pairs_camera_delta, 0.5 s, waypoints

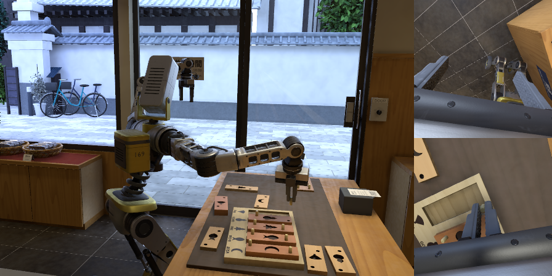R 305 216 1315, 8 89 46, 94 8 -32, 9. L -124 -230 2171, -2 98 19, 55 17 -82, 110. Base. Camera 1403, 2 -98 -19

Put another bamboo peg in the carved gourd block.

R: position x=-19 y=+26 z=-57 rotation rx=-0.2 ry=+0.1 rz=+0.1 grip=-9 | L: position x=+0 y=+0 z=+0 | base forward=+0 left=+0 turn_left=+0.0
